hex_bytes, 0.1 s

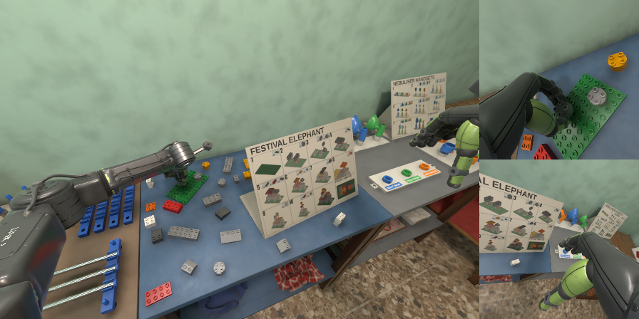R 375 243 286, 0 100 -1, 16 1 99, 96, tips 15 -12 123, 21 106 124, 4 106 125, -13 107 122, -28 104 102. L -228 554 530, 0 100 0, 67 0 -74, 25, tips 15 -27 124, 24 -67 125, 7 -67 125, -10 -43 56, -22 -41 51. Base. Camera 598, 0 65 76, 100 0 0

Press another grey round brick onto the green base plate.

800800800800800800000800800800800800800800800800800800800800800800800800800800800800E5A7FF810803800800800800800800800800800800800800800800800
